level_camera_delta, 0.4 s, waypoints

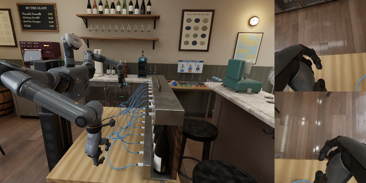R -135 458 547, 38 80 47, -46 60 -66, 12, tips 17 26 108, 26 66 109, 6 44 75, -13 40 66. L -126 393 1462, 32 80 -51, 36 -60 -72, 11, tips 17 -27 108, 26 -66 109, 6 -44 75, -13 -40 66. Base. Camera 636, 1 28 96, 100 -2 0

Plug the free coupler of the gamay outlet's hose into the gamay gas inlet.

done
